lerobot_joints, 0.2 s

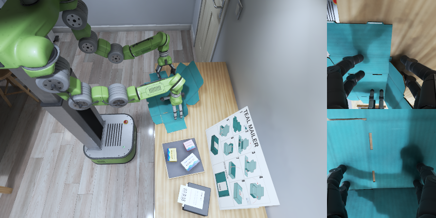R joints -12 13 47 39 42 -122 -49, 580 -91 864, 1 0 -100, -23 97 0, 126, tips 18 -74 146, 18 74 146, -18 74 147, -18 -75 146. L joints 7 1 37 71 73 -134 -116, 536 158 879, 9 -36 -93, 97 23 0, 69, tips 18 43 147, 18 -42 147, -18 -42 147, -18 43 147. Torso joints 733. Base. Camera 495 -696 1867, 1 51 -86, 100 -3 -1
{"right_j1.pos": -12.0, "right_j2.pos": 13.0, "right_j3.pos": 47.0, "right_j4.pos": 39.3, "right_j5.pos": 42.1, "right_j6.pos": -122.0, "right_j7.pos": -49.4, "right_grip.pos": 100, "right_thumb_x.pos": 18.4, "right_thumb_y.pos": -74.5, "right_thumb_z.pos": 146.2, "right_index_x.pos": 18.4, "right_index_y.pos": 74.5, "right_index_z.pos": 146.1, "right_middle_x.pos": -18.4, "right_middle_y.pos": 73.8, "right_middle_z.pos": 146.6, "right_ring_x.pos": -18.4, "right_ring_y.pos": -74.6, "right_ring_z.pos": 146.3, "left_j1.pos": 6.7, "left_j2.pos": 1.4, "left_j3.pos": 37.4, "left_j4.pos": 71.1, "left_j5.pos": 72.6, "left_j6.pos": -134.3, "left_j7.pos": -116.4, "left_grip.pos": 55, "left_thumb_x.pos": 18.5, "left_thumb_y.pos": 43.2, "left_thumb_z.pos": 146.9, "left_index_x.pos": 18.4, "left_index_y.pos": -42.3, "left_index_z.pos": 146.9, "left_middle_x.pos": -18.4, "left_middle_y.pos": -42.3, "left_middle_z.pos": 146.9, "left_ring_x.pos": -18.4, "left_ring_y.pos": 42.8, "left_ring_z.pos": 147.0, "t1.pos": 732.5, "forward.pos": 0.0, "left.pos": 0.0, "turn_left.pos": 0.0}

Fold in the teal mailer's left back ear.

{"right_j1.pos": -12.0, "right_j2.pos": 13.2, "right_j3.pos": 45.4, "right_j4.pos": 39.2, "right_j5.pos": 41.1, "right_j6.pos": -120.2, "right_j7.pos": -50.4, "right_grip.pos": 100, "right_thumb_x.pos": 18.4, "right_thumb_y.pos": -73.9, "right_thumb_z.pos": 146.9, "right_index_x.pos": 18.4, "right_index_y.pos": 73.4, "right_index_z.pos": 146.8, "right_middle_x.pos": -18.4, "right_middle_y.pos": 73.6, "right_middle_z.pos": 146.7, "right_ring_x.pos": -18.4, "right_ring_y.pos": -73.6, "right_ring_z.pos": 146.7, "left_j1.pos": 4.8, "left_j2.pos": -6.0, "left_j3.pos": 40.9, "left_j4.pos": 76.5, "left_j5.pos": 73.8, "left_j6.pos": -135.7, "left_j7.pos": -113.0, "left_grip.pos": 56, "left_thumb_x.pos": 18.5, "left_thumb_y.pos": 43.4, "left_thumb_z.pos": 146.9, "left_index_x.pos": 18.4, "left_index_y.pos": -43.1, "left_index_z.pos": 147.0, "left_middle_x.pos": -18.4, "left_middle_y.pos": -42.6, "left_middle_z.pos": 147.0, "left_ring_x.pos": -18.4, "left_ring_y.pos": 42.6, "left_ring_z.pos": 147.0, "t1.pos": 731.4, "forward.pos": 0.0, "left.pos": 0.0, "turn_left.pos": 0.0}
